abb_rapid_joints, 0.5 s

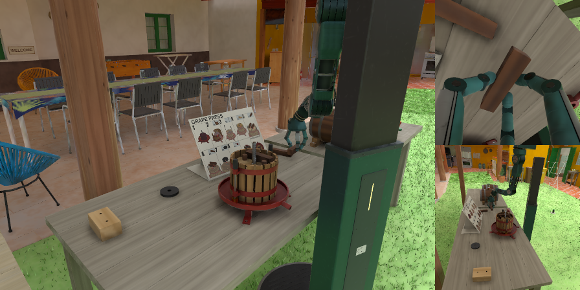R joints 34 4 82 32 -69 114, 392 -158 85, -7 -3 -100, -91 -42 8, 32, tips 0 -30 153, 19 11 152, -19 11 152. Torso joints 836. Base. Camera -746 808 619, 86 -39 -34, -42 -91 -1
MoveAbsJ [34.1,4.2,82.2,32.0,-69.3,114.3], vmax, fine, tool0;
g_MoveTo 32.5;
Set_thumb [0.0,-29.9,152.6];
Set_index [18.5,10.7,152.0];
Set_middle [-19.3,11.2,151.7];
Set_torso [835.8];
Set_base [0.0,0.0,0.0];

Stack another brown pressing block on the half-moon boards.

MoveAbsJ [19.7,1.8,103.3,32.7,-88.9,118.9], vmax, fine, tool0;
g_MoveTo 17.4;
Set_thumb [0.0,-23.9,150.7];
Set_index [16.9,6.6,150.8];
Set_middle [-18.3,7.2,150.7];
